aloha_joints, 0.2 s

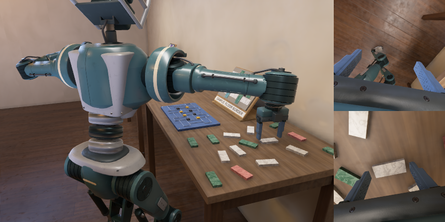R joints 99 93 -113 102 -93 77 -29, 345 -512 30, 0 0 -100, 61 -79 0, 80. L joints 133 100 -119 127 -88 104 -90, 293 411 151, 0 0 -100, 86 -50 0, 110. Torso joints 400. Base. Camera -614 -585 485, 81 47 -36, 49 -87 -3
[2.318, 1.740, -2.084, 2.223, -1.529, 1.822, -1.579, 1.00, 1.733, 1.621, -1.972, 1.775, -1.629, 1.340, -0.498, 0.73, 0.400, 0.000, 0.000, 0.000]

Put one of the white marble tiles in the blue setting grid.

[2.318, 1.741, -2.084, 2.223, -1.529, 1.822, -1.579, 1.00, 1.715, 1.615, -1.984, 1.771, -1.633, 1.310, -0.495, 0.73, 0.400, 0.000, 0.000, 0.000]
